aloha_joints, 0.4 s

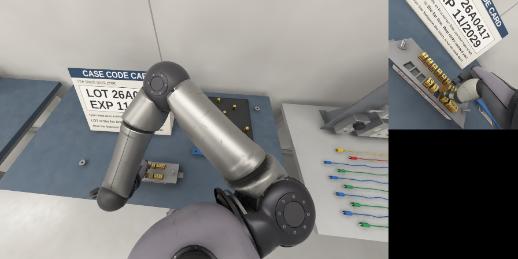R joints 113 -14 60 117 -99 -83 159, 318 96 84, 0 -1 -100, 86 -51 0, 1, tips 13 30 105, 13 51 105, 5 37 55, -9 35 49. Torso joints 834. Base. Head -25 59. Camera 112 -28 640, 46 -21 -86, -42 -91 0
[1.981, -0.238, 1.045, 2.043, -1.725, -1.451, 2.772, 0.02, 0.013, 0.030, 0.105, 0.013, 0.051, 0.105, 0.005, 0.037, 0.055, -0.009, 0.035, 0.049, 0.834, 0.000, 0.000, 0.000, -0.429, 1.037]

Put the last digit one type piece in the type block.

[1.945, -0.229, 1.046, 2.039, -1.752, -1.473, 2.774, 0.00, 0.013, 0.038, 0.102, 0.014, 0.043, 0.103, 0.005, 0.037, 0.055, -0.009, 0.035, 0.049, 0.833, 0.000, 0.000, 0.000, -0.429, 1.037]
